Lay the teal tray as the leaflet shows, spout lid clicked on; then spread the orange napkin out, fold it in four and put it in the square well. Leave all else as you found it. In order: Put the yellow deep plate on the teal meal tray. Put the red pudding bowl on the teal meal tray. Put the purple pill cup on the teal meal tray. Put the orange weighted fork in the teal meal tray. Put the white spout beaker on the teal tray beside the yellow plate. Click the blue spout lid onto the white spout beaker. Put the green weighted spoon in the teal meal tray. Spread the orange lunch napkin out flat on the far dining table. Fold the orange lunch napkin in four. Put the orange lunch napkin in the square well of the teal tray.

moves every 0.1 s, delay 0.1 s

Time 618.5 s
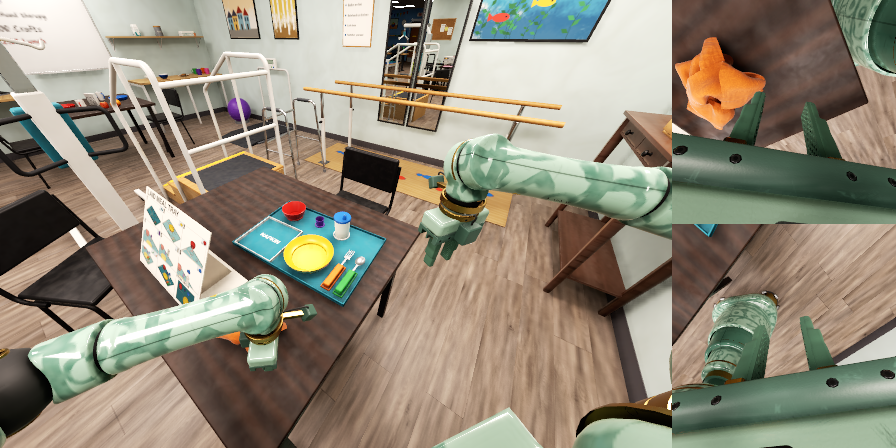C540 R557588331500600500592500538035e621537298 L466634300490599499512500401041e407573270 E482540

B484533469
B486529473
B489524477
B491519482
B493515486
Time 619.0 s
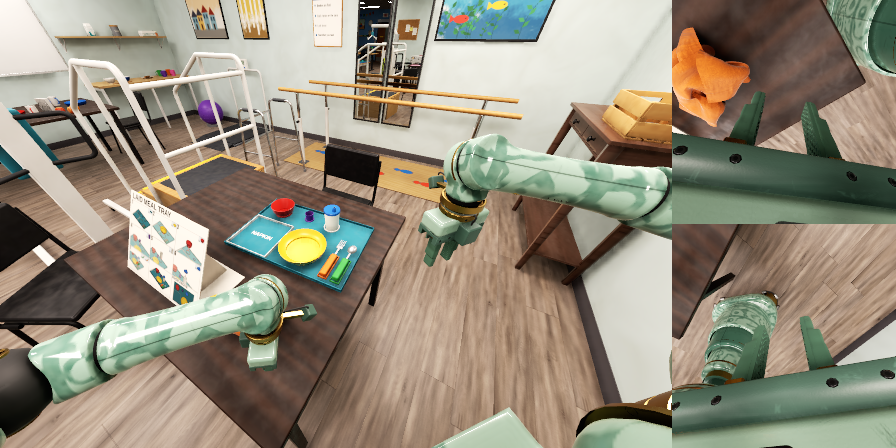C540 R557587331500600500592500538035e621537298 L466634300490599499512500401041e407573270 E482540

B496509492
B498504496
hold
hold
hold
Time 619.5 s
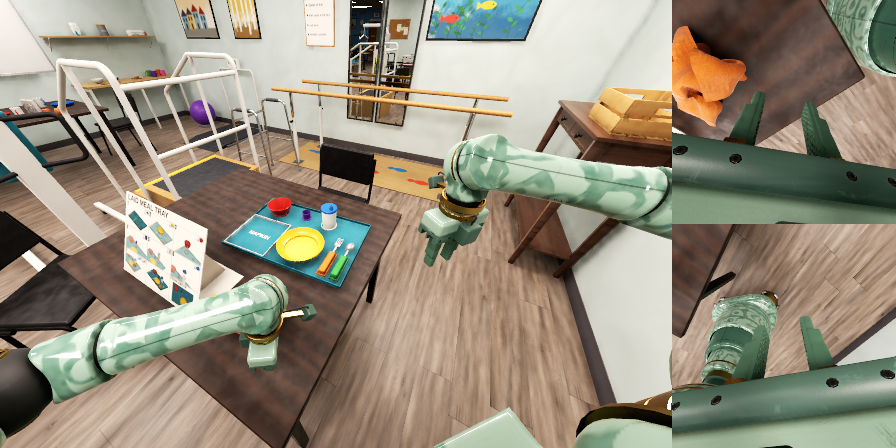C540 R557588331500600500592500538035e621537298 L466634300490599499512500401041e407573270 E482540

hold
hold
hold
hold
B500503497
B500509492
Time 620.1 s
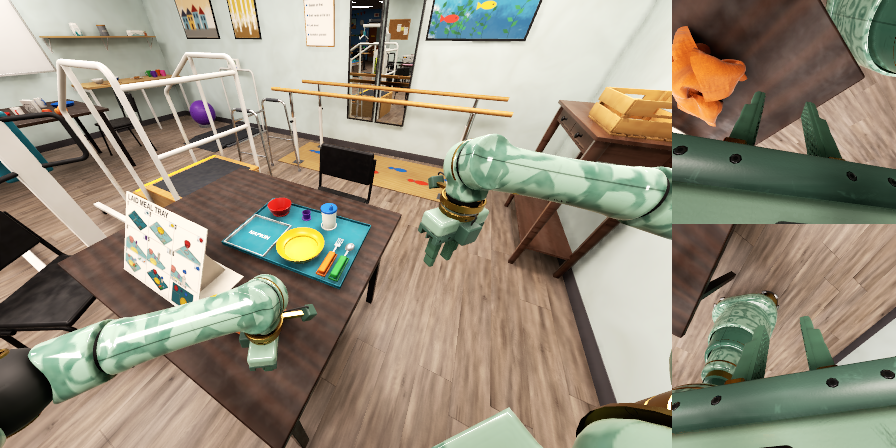C540 R556588331500600500592500538035e621537298 L466634300489599499512500401041e406573270 E482540

B500516486
B499524480
B499531474
B500537468
B500543463
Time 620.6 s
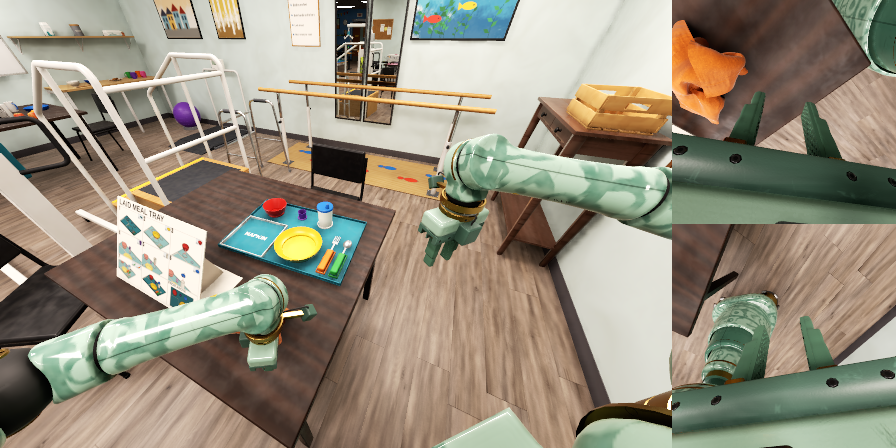C540 R556588331500600500592500538035e622537300 L466634300489599499512500401041e408573269 E482540

B500548459
B500554455
B501557451
B501562447
B501563446
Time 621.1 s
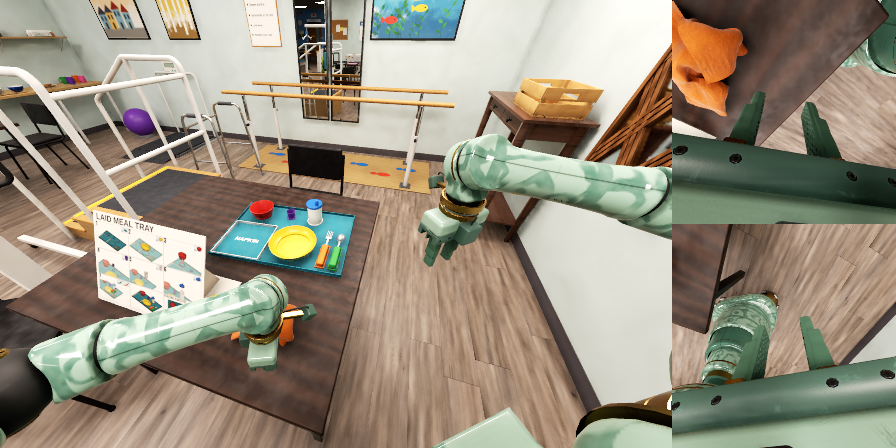C540 R557588331500600500592500538035e621537298 L466634300489599499512500401041e407573270 E482540

B501565445
B501566443
B501566443
B501567443
B501565445
